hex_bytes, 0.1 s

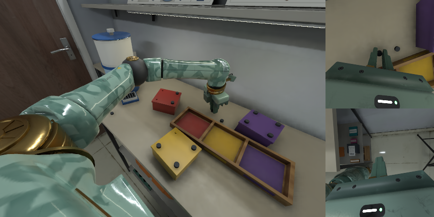R 516 292 -301, 27 86 43, 84 1 -54, 0. L 246 381 404, 25 97 6, 24 0 -97, 15. Base. Head 42 43. Camera 414, 0 68 73, 100 0 0

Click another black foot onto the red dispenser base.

800800800800800800FFF7AE789717800800800F06800800800800800
